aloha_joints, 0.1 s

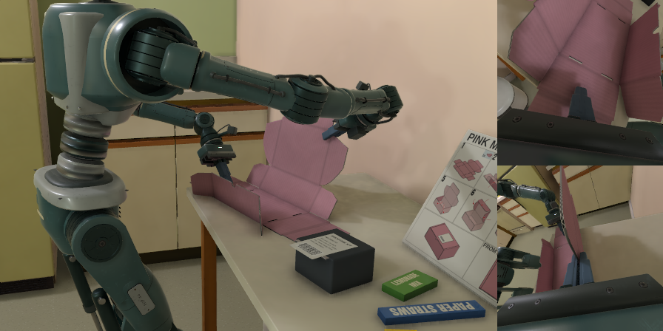R joints 71 27 -71 43 127 -84 -76, 580 -128 981, -16 82 -56, 97 3 -23, 2. L joints 33 47 -58 88 98 -54 -58, 430 149 798, 3 -69 -72, -96 -22 17, 0. Torso joints 442. Base. Camera -373 -1259 1320, 51 82 -28, 85 -53 1
[0.580, 0.821, -1.020, 1.534, 1.704, -0.943, -1.010, 0.00, 1.239, 0.469, -1.236, 0.753, 2.225, -1.473, -1.330, 0.02, 0.442, 0.000, 0.000, 0.000]

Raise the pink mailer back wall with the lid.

[0.581, 0.809, -1.032, 1.516, 1.685, -0.941, -1.006, 0.01, 1.243, 0.454, -1.237, 0.726, 2.219, -1.475, -1.342, 0.00, 0.441, 0.000, 0.000, 0.000]
